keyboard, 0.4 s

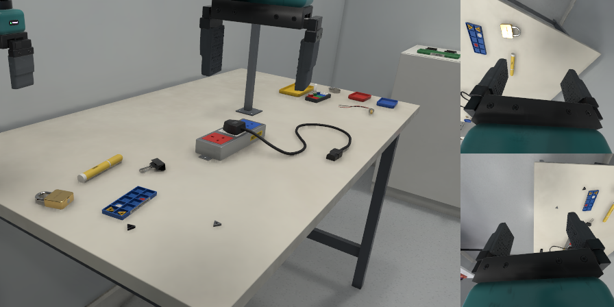R 37 101 481, 0 100 0, -94 0 34, 94. L -364 189 706, 0 100 0, -94 0 34, 94. Camera 403, 3 39 92, 100 -8 0

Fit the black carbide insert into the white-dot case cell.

R> a8 f10 w6 e3 x42
